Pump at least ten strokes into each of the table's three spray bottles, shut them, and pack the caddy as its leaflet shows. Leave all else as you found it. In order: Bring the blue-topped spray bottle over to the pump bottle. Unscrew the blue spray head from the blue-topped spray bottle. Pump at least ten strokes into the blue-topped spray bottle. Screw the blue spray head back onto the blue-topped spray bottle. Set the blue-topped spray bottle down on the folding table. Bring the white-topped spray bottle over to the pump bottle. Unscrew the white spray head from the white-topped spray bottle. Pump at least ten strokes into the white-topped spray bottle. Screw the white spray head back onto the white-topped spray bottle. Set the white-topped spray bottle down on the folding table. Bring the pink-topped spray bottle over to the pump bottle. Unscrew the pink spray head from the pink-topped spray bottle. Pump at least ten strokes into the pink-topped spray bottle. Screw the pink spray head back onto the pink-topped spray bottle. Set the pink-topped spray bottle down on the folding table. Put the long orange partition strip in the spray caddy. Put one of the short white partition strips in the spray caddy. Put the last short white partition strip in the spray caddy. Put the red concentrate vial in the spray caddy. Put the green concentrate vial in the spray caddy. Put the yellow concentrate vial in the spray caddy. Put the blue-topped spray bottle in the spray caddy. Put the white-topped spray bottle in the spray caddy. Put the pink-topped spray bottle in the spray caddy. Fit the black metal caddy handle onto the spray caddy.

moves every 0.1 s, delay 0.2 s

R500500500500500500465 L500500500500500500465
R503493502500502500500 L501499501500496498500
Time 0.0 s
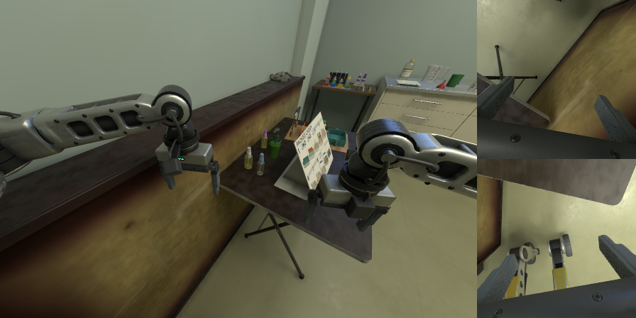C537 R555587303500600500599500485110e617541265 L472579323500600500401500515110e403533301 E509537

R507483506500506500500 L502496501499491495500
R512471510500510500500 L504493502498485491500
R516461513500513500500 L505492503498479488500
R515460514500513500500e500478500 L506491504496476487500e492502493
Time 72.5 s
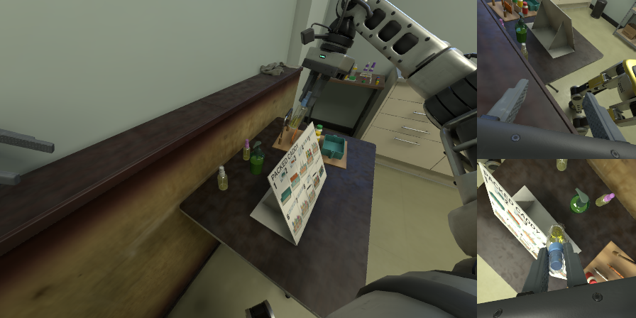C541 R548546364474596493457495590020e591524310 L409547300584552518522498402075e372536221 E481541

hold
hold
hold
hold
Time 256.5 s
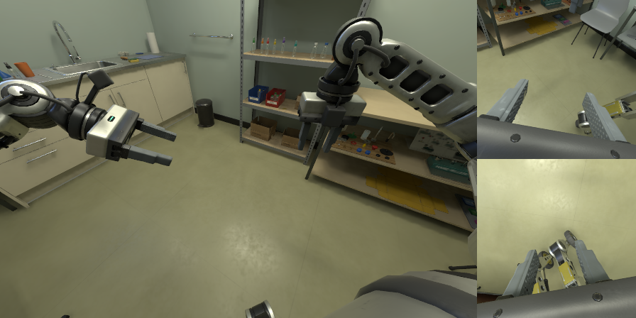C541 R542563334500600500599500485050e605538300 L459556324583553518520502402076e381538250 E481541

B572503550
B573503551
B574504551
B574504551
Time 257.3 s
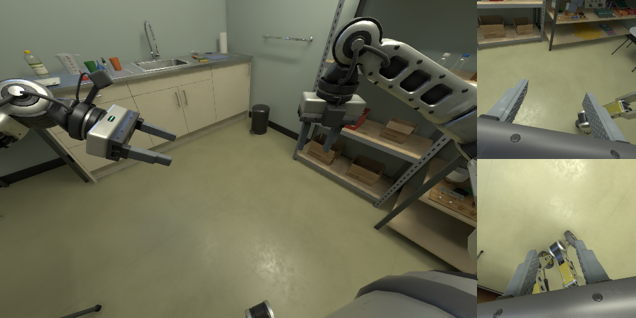C541 R543561334500600500599500485050e605536300 L459554324583553518520502402076e381536250 E481541

B571504550
B570503549
B569503548
B567503547
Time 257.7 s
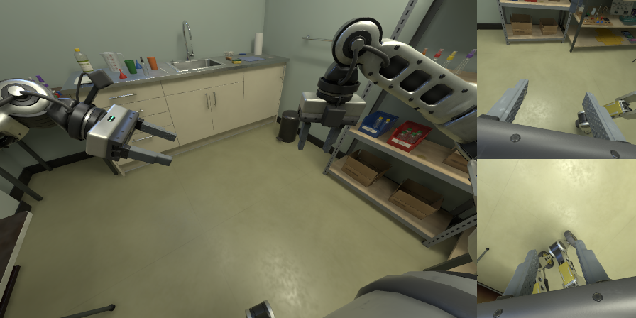C542 R546562339500600500599500486050e608536305 L463555328583553518520502402076e384537255 E481541

B565503545
B563502543
B560502542
B557502540
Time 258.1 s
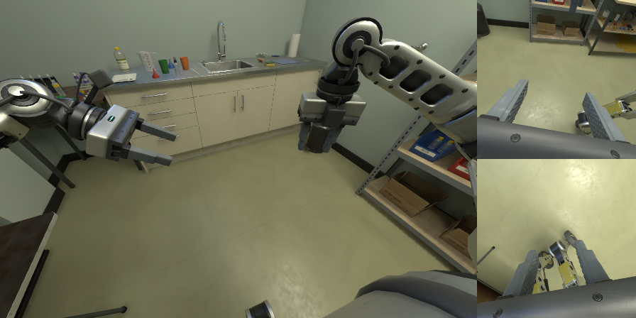C541 R547566332500600500599500486050e610541299 L464559322583553519521502402076e386542248 E481541

B555502538
B552502536
B548502534
B544501531
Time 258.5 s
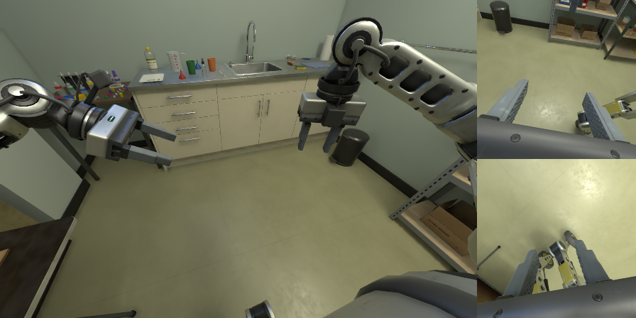C541 R541564330500600500599500485050e603538297 L458557320583553518519502402076e379539247 E481541

B540501528
B537501526
B533500523
B529500520
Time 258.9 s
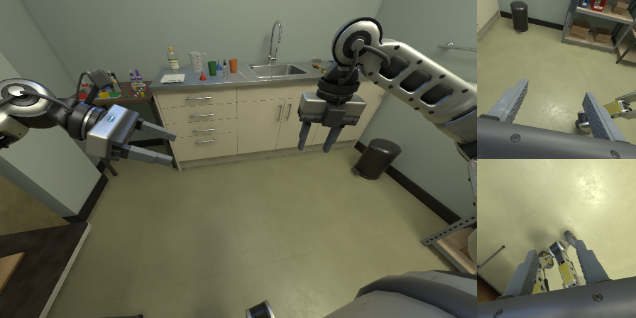C541 R544561334500600500599500485050e605535303 L461554324583553518520502402076e381536251 E481541

R501500499 B525500517
R501500499 L501500500 B521501514
B516500511
B511500508
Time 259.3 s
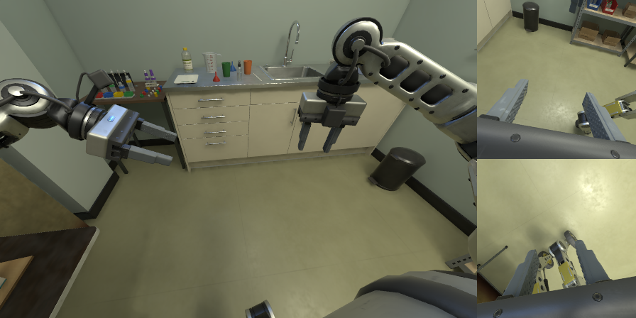C541 R544563335500600500599500485050e605537305 L461556325583553518520502402076e381538253 E481541

B507500505
B503500503
B501500504
B501500509
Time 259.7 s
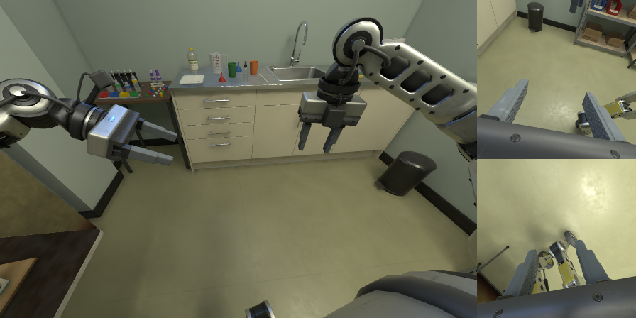C542 R549565332500600500599500484050e608539303 L465558324583553517519502402076e384540252 E481541

B502500515
B504500522
L499500499 B505500529
B505500536
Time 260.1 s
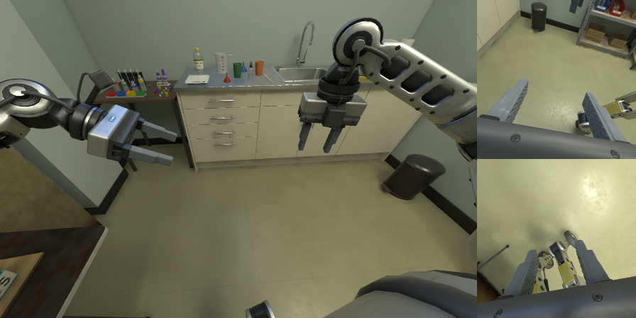C541 R545564330500600500599500485050e605539300 L462557320583553518520502402076e382540249 E481541

R499499500 B506500541
B507500546
B508501552
B508501557
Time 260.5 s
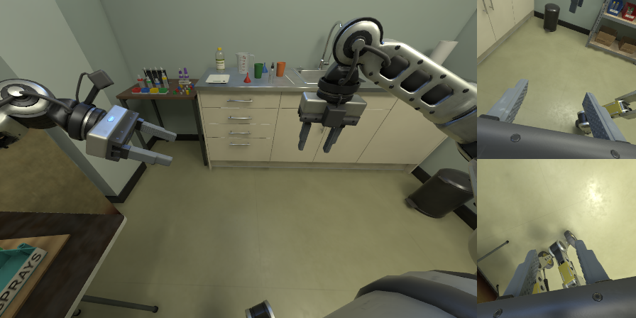C542 R544566335500600500599500485050e605541304 L461559325583553518520502402076e381542254 E481541

R499500500 L499500500 B509501562
B510500566
B511500570
B511501573
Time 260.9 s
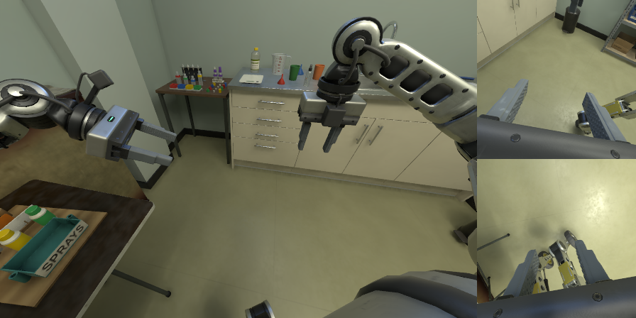C542 R544562329500600500599500484050e606536297 L461554320583553517519502402076e381537251 E481541

B511501576
R499500500 B511501578
B512501580
B512501582
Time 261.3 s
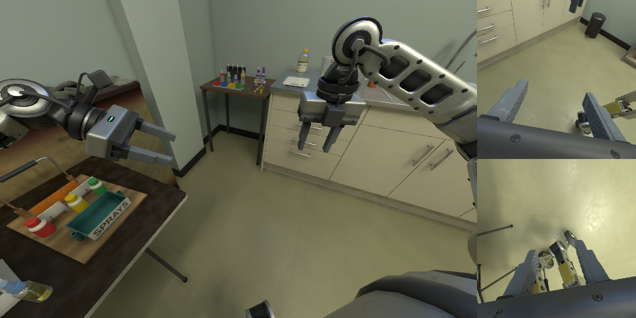C541 R542561334500600500599500487050e605536303 L459554322583552520522502402076e381536252 E481541

L499500500 B512501583
B512501584
B512501583
B512501582
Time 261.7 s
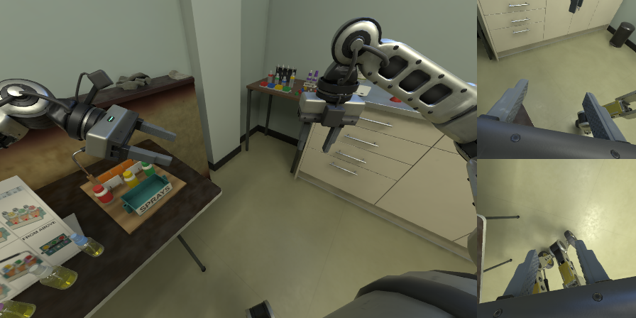C541 R546561332500600500599500487050e609535300 L463553320583553520522502402076e386536250 E481541

B512501581
B512501580
B512500578
B511500575
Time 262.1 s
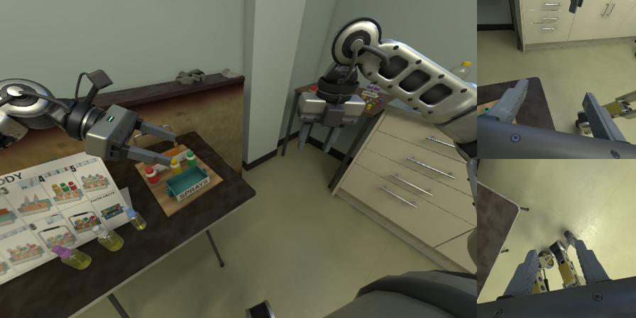C541 R546561330500600500599500486050e608536298 L463554318583552519521502402076e384536248 E481541

B510501572
B510501568
B510501564
L501500500 B509500559
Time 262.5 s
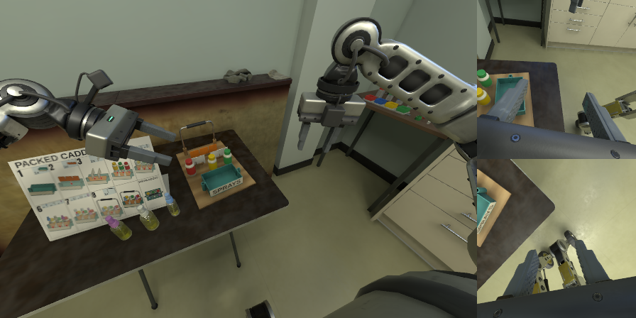C542 R544561331500600500599500486050e606535300 L461553320583552519521502402076e383536250 E481541

B508500555
R501500499 B507500550
B506501544
B506501538
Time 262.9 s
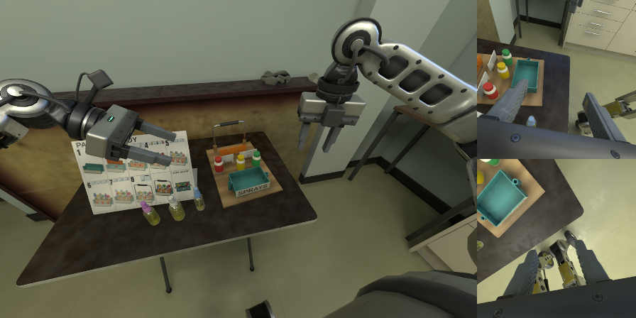C541 R544562331500600500599500485050e605537300 L460555320583552518520502402076e381537250 E481541

B505500532
L501500501 B504500526
R501500500 B503500520
B502500513
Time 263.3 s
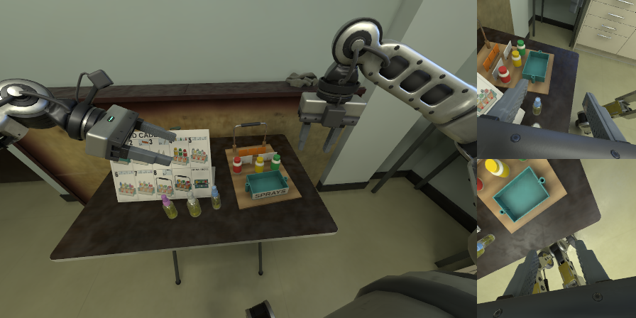C541 R547562330500600500599500485050e608537300 L464555321583552518520502402076e384538249 E481541

R501500500 B501500506
hold
hold
hold
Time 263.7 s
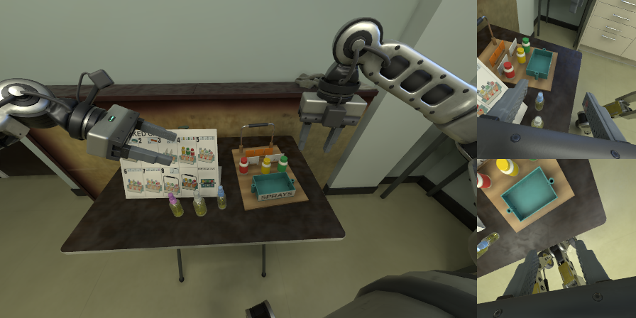C541 R549562330500600500599500484050e608537300 L465555321583553517519502402076e384538250 E481541

hold
hold
hold
hold
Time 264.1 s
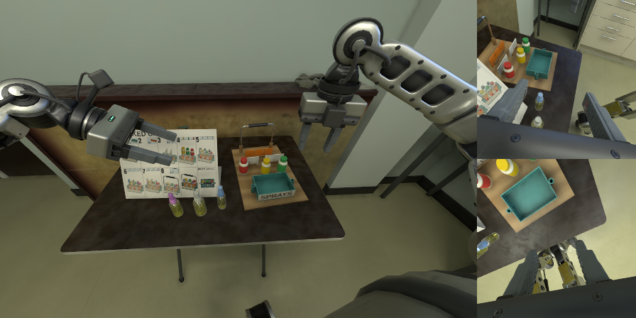C541 R549562330500600500599500484050e608537300 L465555321583553517519502402076e384538250 E481541

hold
hold
hold
hold
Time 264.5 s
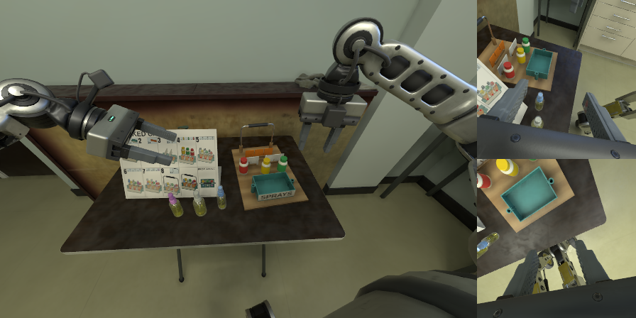C541 R549562330500600500599500484050e608537300 L465555321583553517519502402076e384538250 E481541

hold
hold
hold
hold
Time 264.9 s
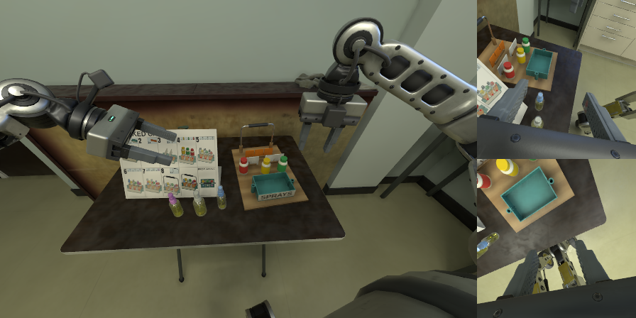C541 R549562330500600500599500484050e608537300 L465555321583553517519502402076e384538250 E481541

hold
B508500500
B523500500
B537500500
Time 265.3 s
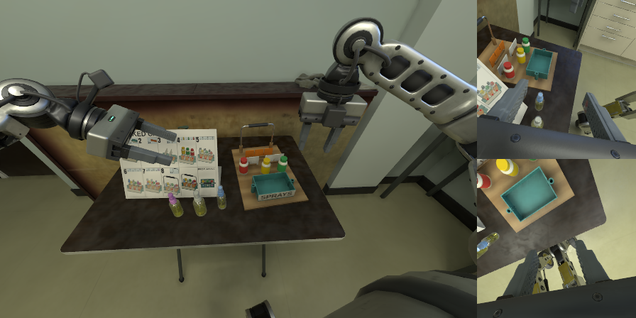C541 R549562330500600500599500484050e608537300 L465555321583553517519502402076e384538250 E481541

B541500500
B535500500
B521500500
hold
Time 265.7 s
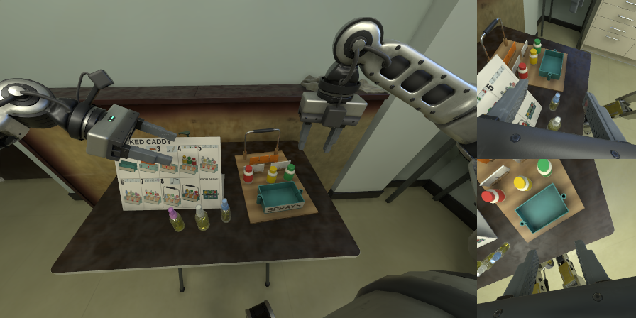C541 R548564332500600500599500484050e607538300 L464556323583553517519502402076e384539250 E481541

hold
hold
hold
hold
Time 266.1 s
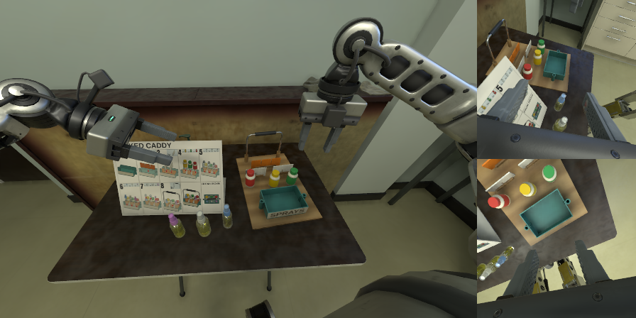C541 R546564328500600500599500484050e605538299 L463556319583553517518502402076e381539249 E481541

hold
hold
hold
hold
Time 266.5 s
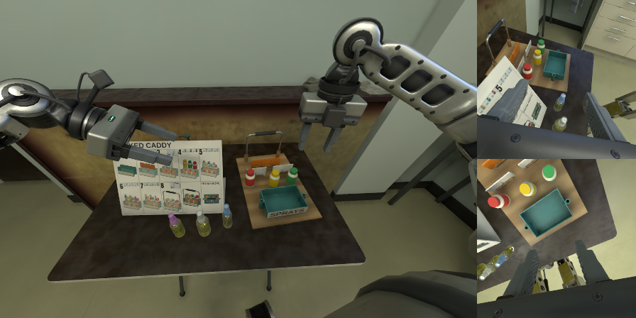C541 R546564328500600500599500484050e605538299 L463556320583553517518502402076e381539249 E481541

hold
hold
hold
hold
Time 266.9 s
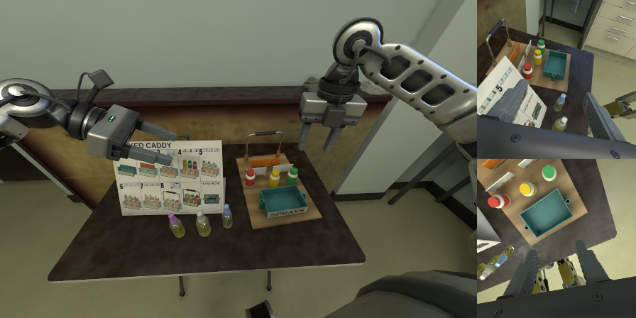C541 R546564328500600500599500484050e605538299 L463556320583553517518502402076e381539249 E481541

hold
hold
hold
hold
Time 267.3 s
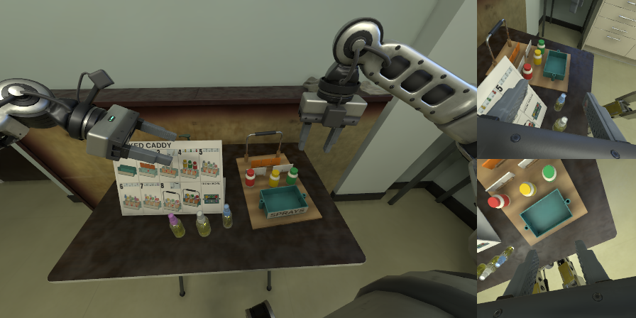C541 R546564328500600500599500484050e605538299 L463556320583553517518502402076e381539249 E481541

hold
hold
hold
R497508509500506500470e500497501 L490504493500500505500
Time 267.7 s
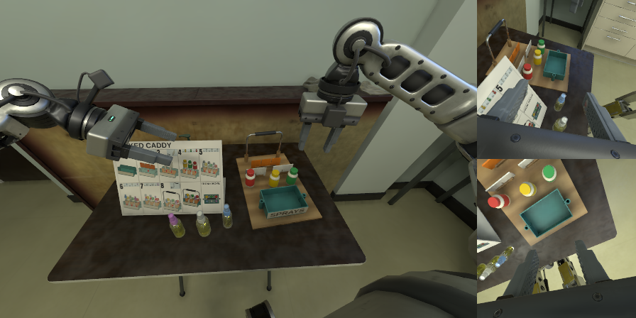C541 R546564328500600500599500484050e605538299 L463556320583553517518502402076e381539249 E481541

R494517519501513500500 L478508486499501511500
R491524528502520501500 L467512479499502516500
R489531535502524501500 L459515474498503520500
R489533538502526501500 L455516471498503522500
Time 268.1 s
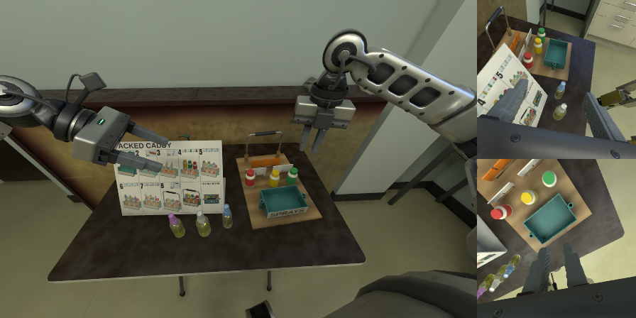C541 R545569334500600501596500471020e604538300 L456559316577562516517504402076e380537246 E481541

R488534538502526501500 L455515471498503522500
R488534538503526502500 L455515471497503522500
R488533539503527502500 L454515471497503522500
R489533539502527502500 L453515471497504522500e495493478
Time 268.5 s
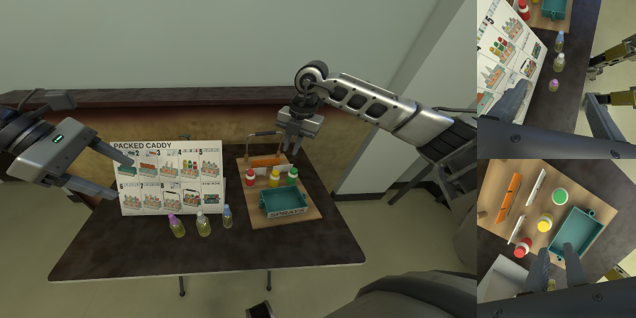C541 R539584350499600503577502436020e597544305 L437566303554583511511506401076e375533235 E481541

R488534538502526502500 L453514471497504522500e496494478
R488534538503526502500 L454513471496504522500e496496477
R489532537503526502500 L455512472496504521500e497498478
R491526531502522502500 L462510476496503518500
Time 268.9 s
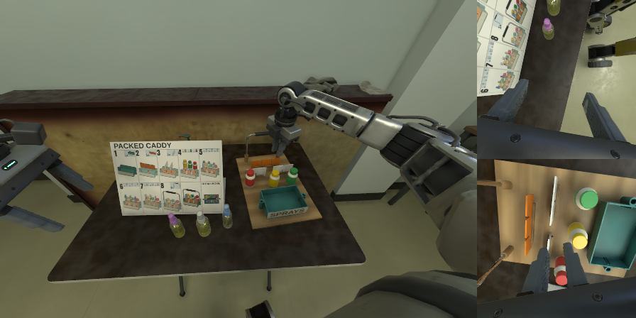C541 R534599367499600506546506411020e587550311 L416572290524597505505505400076e372530224 E481541

R493520523502516502500 L472507482497502514500
R496511513502508501500 L486504491
R498503504501503500500 L496501497499501502500
hold
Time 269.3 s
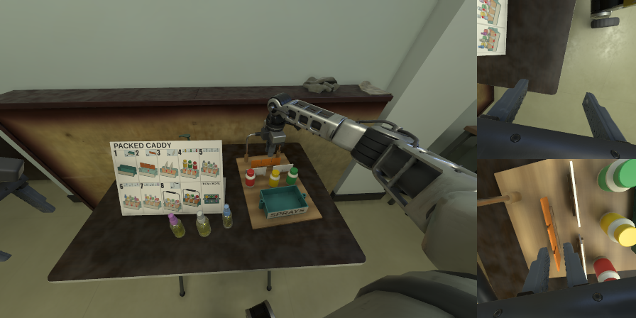C541 R531609379498600509518509402020e575554315 L402576281501600501500501400076e372530216 E481541

hold
hold
hold
hold
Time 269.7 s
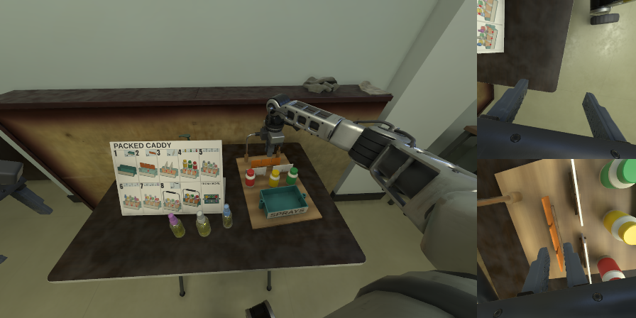C541 R531609379499600509517509402020e574554316 L401576281500600500499500400076e371530216 E481541

hold
hold
R500502501
R500510502
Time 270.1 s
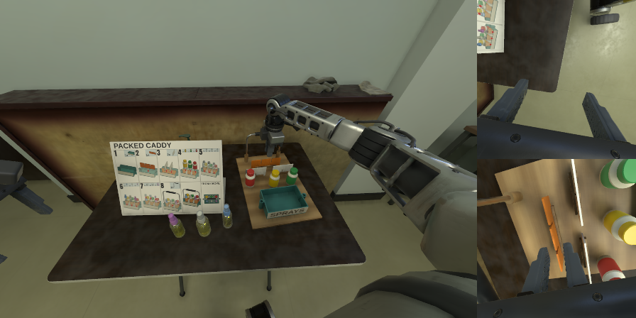C541 R531609379499600509517509402020e574554316 L401576281500600500499500400076e371530216 E481541

R499519502
R499522502
R499520502
R499519502
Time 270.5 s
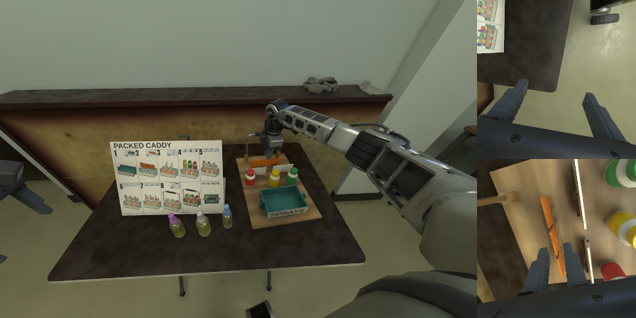C541 R530615380499600509517509402020e572556316 L401576281500600500499500400076e371530216 E481541

R500518502
R500511501
R500504500
hold
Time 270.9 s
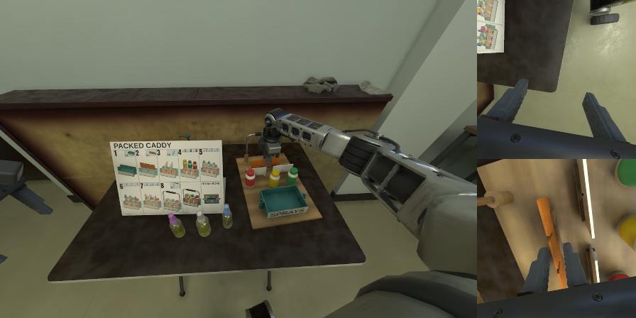C541 R530623381499600509517509402020e570559315 L401576281500600500499500400076e371530216 E481541

hold
hold
hold
R500499500500500501480
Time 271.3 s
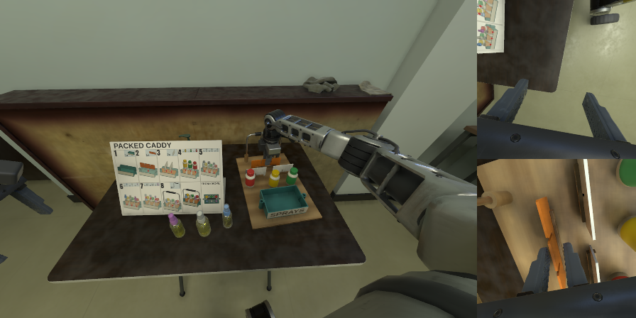C541 R530623381499600509517509402020e569559315 L401576281500600500499500400076e371530216 E481541

hold
R500500500500500500500
hold
hold
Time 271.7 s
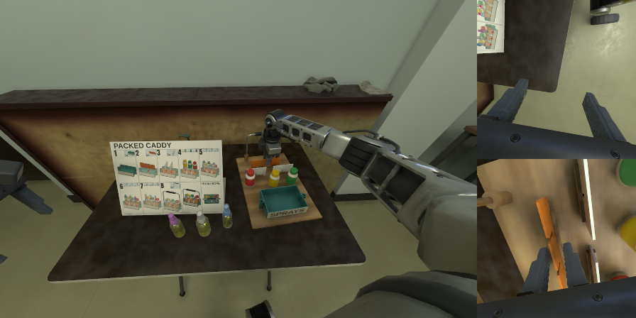C541 R530623381498600509517510402020e570559315 L401576281500600500499500400076e371530216 E481541

hold
hold
hold
hold
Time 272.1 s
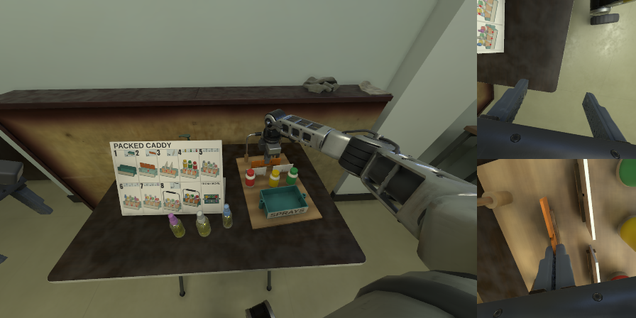C541 R530623381498600509517509402002e570559315 L401576281500600500499500400076e371530216 E481541

hold
hold
hold
R500492499
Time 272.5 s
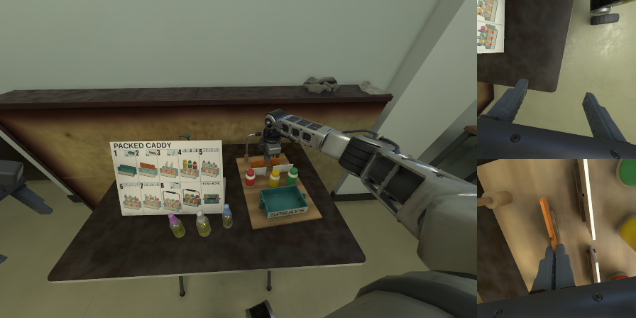C541 R530623381498600509517509402002e570559315 L401576281500600500499500400076e371530216 E481541

R500482498
R501468496
R502458494
R501454489499500500500
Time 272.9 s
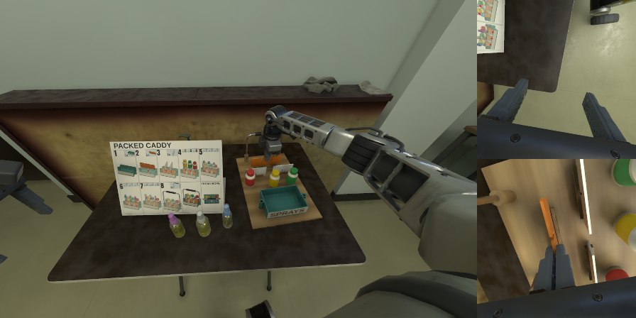C541 R530617380498600509517510402002e571558315 L401576281500600500499500400076e371530216 E481541

R502457481498500501500
R504468469497500501500
R505480458496500501500
R505491452
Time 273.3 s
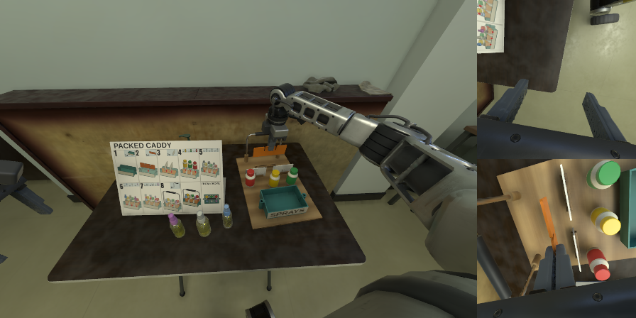C541 R531598374497600509517509402002e578551315 L401576281500600500499500400076e372530216 E481541

R505498451497500500500
R505503450496500501500
R504506450496500501500
R504515454497500501500
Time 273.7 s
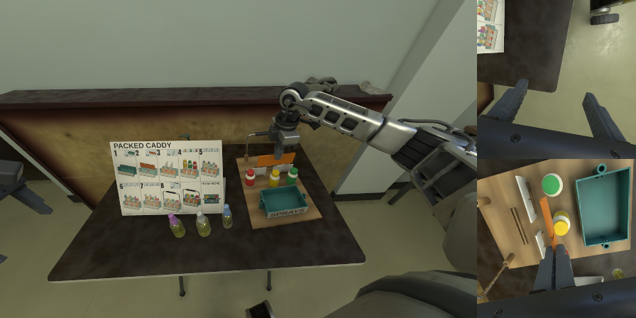C541 R533595353497600505517505402002e591550309 L401576281500600500499500400076e371530216 E481541

R504524460497500501500
R503528472497500501500
R501525484
R500515493
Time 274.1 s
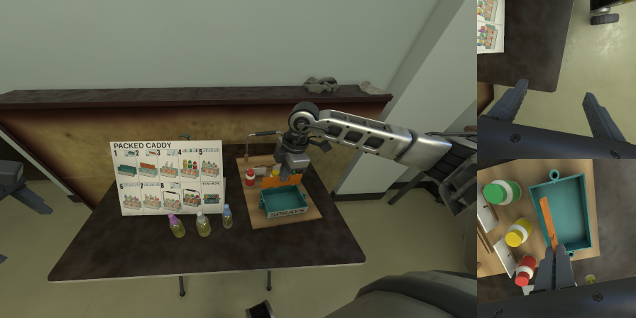C541 R535602334495600501517502401002e601551301 L401576281500600500499500400076e371530216 E481541

R500505498499500500500
R500500500
hold
hold
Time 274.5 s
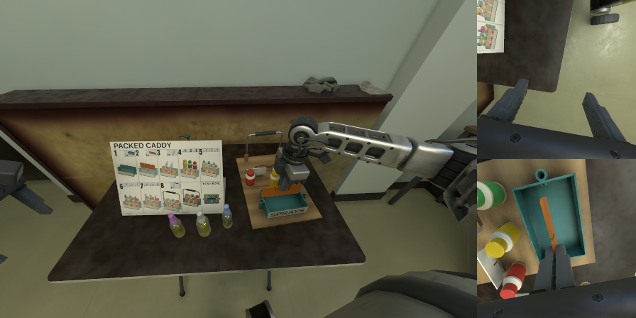C541 R535607331495600499517500401002e602553298 L401576281500600500499500400076e371530216 E481541

hold
hold
hold
hold
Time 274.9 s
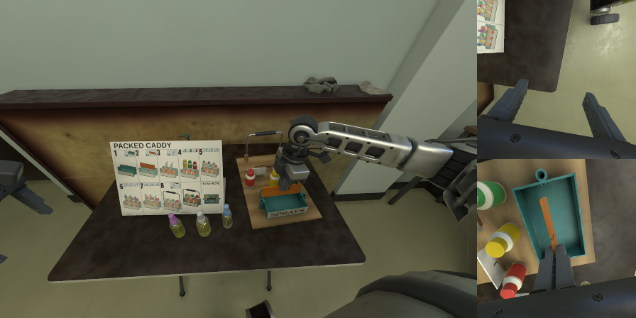C541 R535607331495600499517500401002e602553299 L401576281500600500499500400076e371530216 E481541

hold
hold
hold
hold
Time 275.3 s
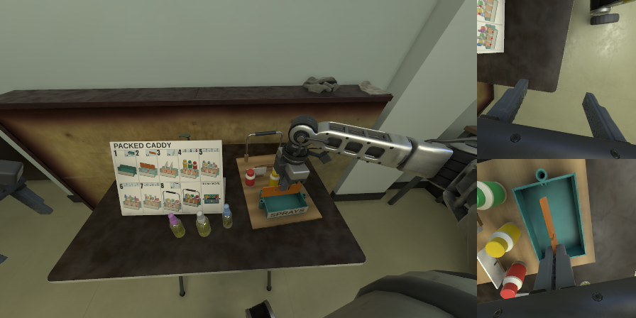C541 R535607331495600499517500401002e602553299 L401576281500600500499500400076e371530216 E481541

hold
R501501500
R504504500
R507507501
